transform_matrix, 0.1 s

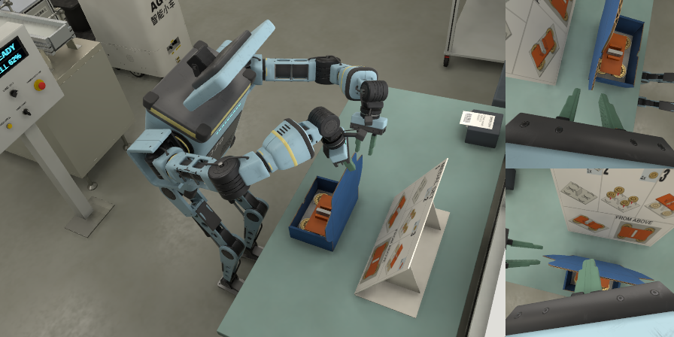R 620 -32 301, 32 15 -94, 42 -91 0, 0. L 600 137 203, 1 -43 -90, -100 -1 0, 35. Base. Camera 1001 -964 1423, -43 53 -73, 86 48 -16
right matrix: 0.850 0.420 0.317 0.620 0.393 -0.907 0.150 -0.032 0.350 -0.003 -0.937 0.301; gripper: 0.000
left matrix: 0.012 -1.000 0.007 0.600 -0.902 -0.014 -0.431 0.137 0.431 -0.001 -0.902 0.203; gripper: 0.035
base: 0.000 0.000 0.000

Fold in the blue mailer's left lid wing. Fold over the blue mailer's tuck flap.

right matrix: 0.847 0.428 0.315 0.616 0.400 -0.904 0.153 -0.031 0.350 -0.003 -0.937 0.280
left matrix: 0.019 -1.000 0.004 0.600 -0.898 -0.019 -0.439 0.125 0.439 0.005 -0.899 0.177
